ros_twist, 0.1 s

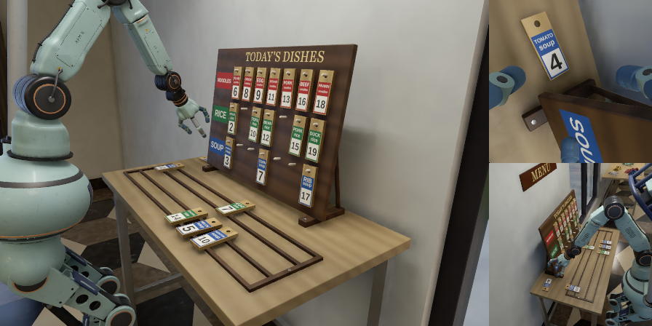R 530 135 923, 59 17 -79, 61 -74 29, 84, tips 0 -50 147, 44 25 146, -44 24 146. Base. Camera -118 -1123 1201, 55 78 -29, 82 -57 1

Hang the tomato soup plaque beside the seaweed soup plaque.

twist: {linear: {x: 0.058, y: 0.103, z: -0.055}, angular: {x: 0.15, y: 0.67, z: -0.50}}
gripper: {position: 0.084}
thumb: {thumb_x: 0.000, thumb_y: 0.000, thumb_z: 0.000}
index: {index_x: 0.000, index_y: 0.000, index_z: 0.000}
middle: {middle_x: 0.000, middle_y: 0.000, middle_z: 0.000}
cmd_vel: {linear: {x: 0.000, y: 0.000}, angular: {z: 0.00}}
